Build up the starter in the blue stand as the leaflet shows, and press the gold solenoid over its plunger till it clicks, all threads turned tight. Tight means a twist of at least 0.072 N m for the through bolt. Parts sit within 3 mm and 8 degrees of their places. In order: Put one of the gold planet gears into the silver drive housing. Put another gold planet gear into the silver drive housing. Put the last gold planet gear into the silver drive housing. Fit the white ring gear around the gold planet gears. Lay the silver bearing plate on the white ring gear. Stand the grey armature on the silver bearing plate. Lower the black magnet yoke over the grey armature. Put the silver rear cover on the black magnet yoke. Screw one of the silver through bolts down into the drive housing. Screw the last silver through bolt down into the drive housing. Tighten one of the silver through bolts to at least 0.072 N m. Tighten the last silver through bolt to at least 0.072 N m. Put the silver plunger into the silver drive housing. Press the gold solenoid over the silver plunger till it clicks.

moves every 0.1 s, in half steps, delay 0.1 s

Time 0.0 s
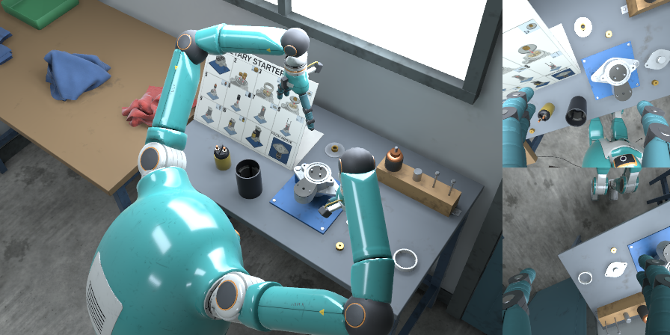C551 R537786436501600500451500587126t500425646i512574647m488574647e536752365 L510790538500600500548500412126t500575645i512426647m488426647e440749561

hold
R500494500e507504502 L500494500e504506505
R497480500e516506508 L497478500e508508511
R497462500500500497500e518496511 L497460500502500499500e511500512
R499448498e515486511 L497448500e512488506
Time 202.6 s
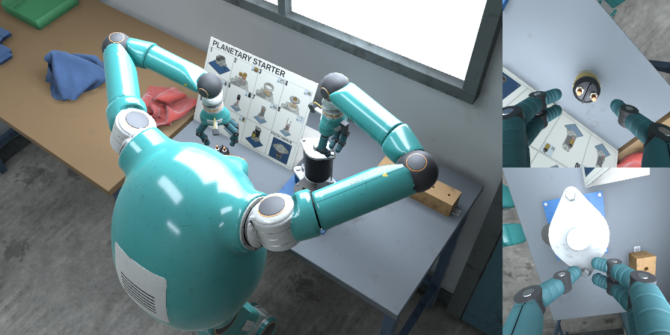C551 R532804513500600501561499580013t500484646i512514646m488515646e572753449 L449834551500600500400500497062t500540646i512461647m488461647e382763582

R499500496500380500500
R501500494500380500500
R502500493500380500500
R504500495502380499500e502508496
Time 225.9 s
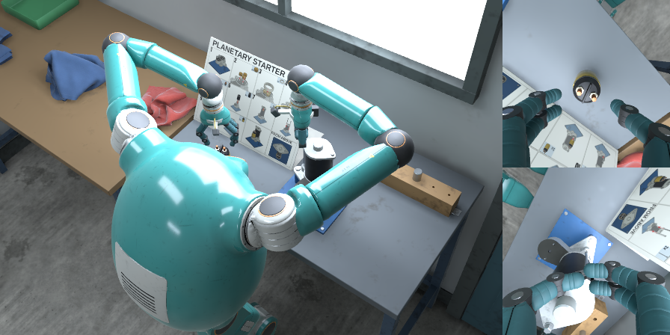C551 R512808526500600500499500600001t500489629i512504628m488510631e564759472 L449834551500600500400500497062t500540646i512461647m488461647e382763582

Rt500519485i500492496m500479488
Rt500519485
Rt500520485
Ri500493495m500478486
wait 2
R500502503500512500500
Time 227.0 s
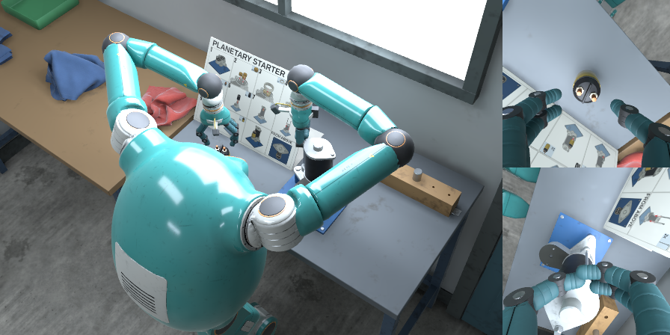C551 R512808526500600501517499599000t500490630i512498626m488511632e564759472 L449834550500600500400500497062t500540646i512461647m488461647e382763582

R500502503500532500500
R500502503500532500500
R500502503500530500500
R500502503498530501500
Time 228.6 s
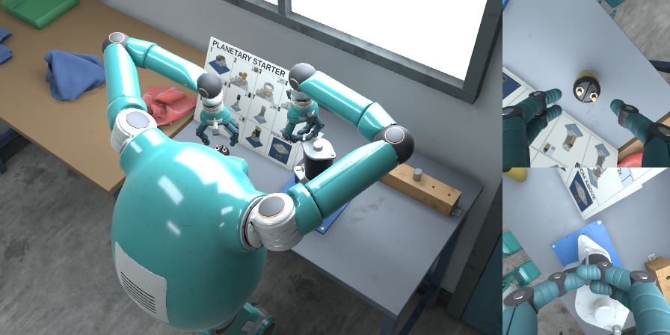C551 R513808528500600501590500545000t500491630i512498626m488511632e563756472 L450834550500600500400500497062t500540646i512461647m488461647e382763582

R501502502500532500500
R501502502500530500500
R500502500500528500500
R500502500500518500500
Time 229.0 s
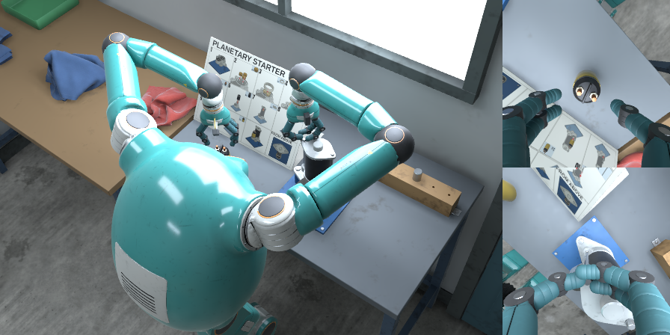C551 R513808528500600501597500523000t500491630i512497626m488511632e563755472 L450834550500600500400500497062t500540646i512461647m488461647e382763582

hold
R500502500500502500500
hold
Rt500516488i500494496m500481489
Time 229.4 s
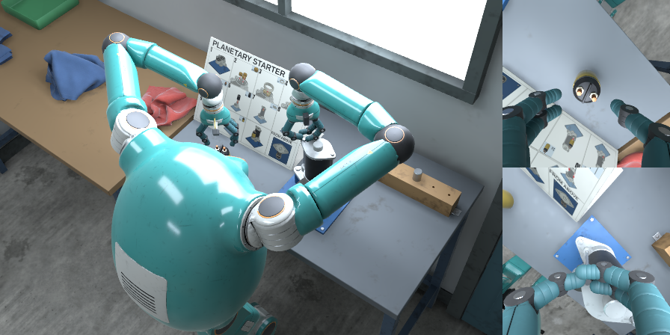C551 R513808528500600501598500517000t500491630i512497626m488511632e563755472 L449834550500600500400500497062t500540646i512461647m488461647e382763582

Rt500506497i500498499m500493497
Rt500499500i500501500m500501500
Rt500498500i500502500m500502500
Rt500496500i500503500m500504500
Rt500495500i500504500m500505500
Rt500491500i500516502m500509499
Rt500494499i500516503m500505499
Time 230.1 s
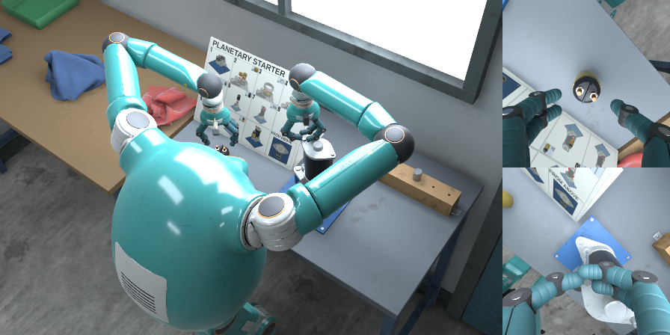C551 R513808528500600501598500517003t500487630i512500627m488514632e564755472 L449834551500600500400500497062t500540646i512461647m488461647e382763582

Ri500514503m500502499
Rm500499499
hold
Ri500502501m500499500
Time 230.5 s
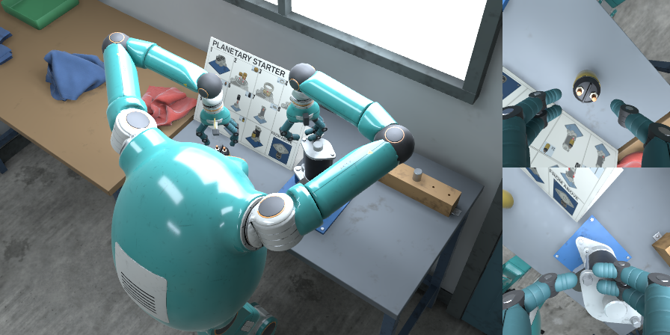C551 R513808528500600501598500518019t500481629i512516630m488519631e564755472 L450834551500600500400500497062t500540646i512461647m488461647e382763582

R500500500500496500500
R499498498500470500500
R497496500500444500500
R497496500500432500500
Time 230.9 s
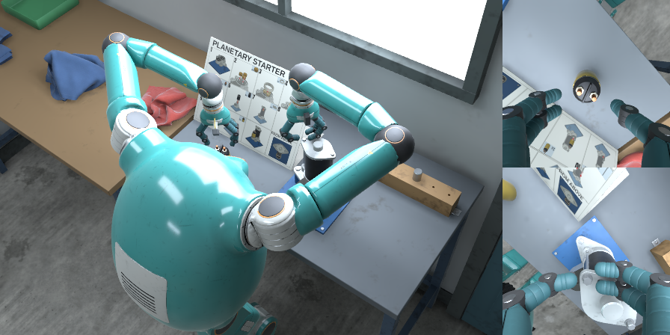C551 R513808528500600501595500532020t500481629i512517630m488518631e564755472 L450834551500600500400500497062t500540646i512461647m488461647e382763582

R499498498500428500500
R498498497500428500500
R498496497500430500500
R498496497500430500500
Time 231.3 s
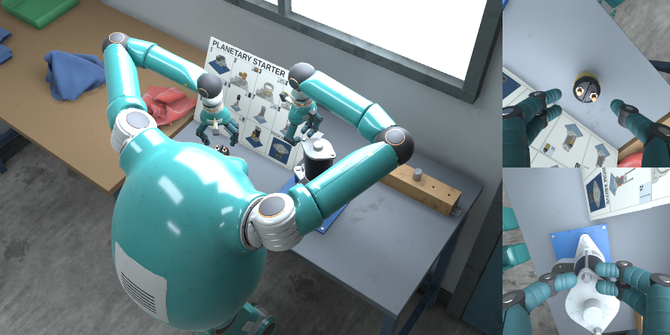C551 R513807527500600501566499575020t500481629i512517630m488518631e564757472 L450834551500600500400500497062t500540646i512461647m488461647e382763582

R498496497500428500500e500500500
R498496497500428500500
R500496497500434500500
R500500497500458500500
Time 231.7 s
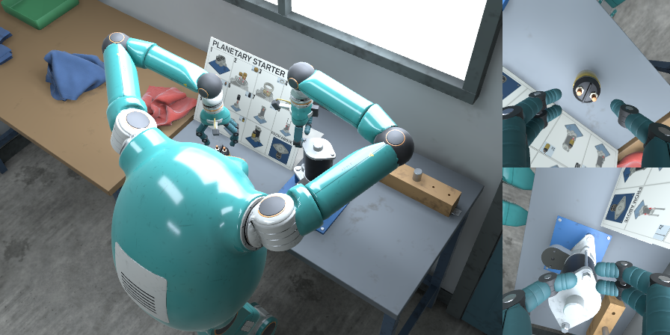C551 R512806527500600501519499598020t500481629i512517630m488518631e564758472 L449834551500600500400500497062t500540646i512461647m488461647e382763582

R500500500
hold
hold
R500504500500532500500
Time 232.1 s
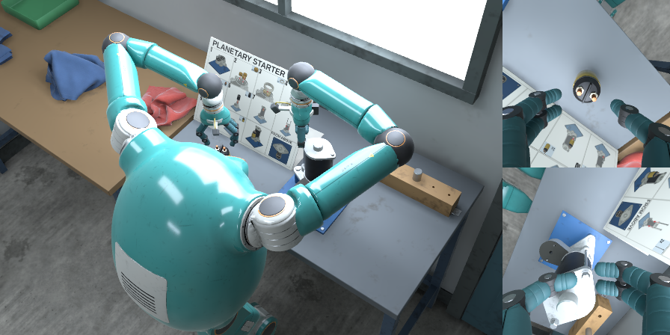C551 R512806526500600501507499600020t500481629i512517630m488518631e564758472 L450834551500600500400500497062t500540646i512461647m488461647e382763582

R498508501500560500500
R500510503500546500500
R500510500t500504500i500496500m500496500
Rt500505500i500495500m500495500
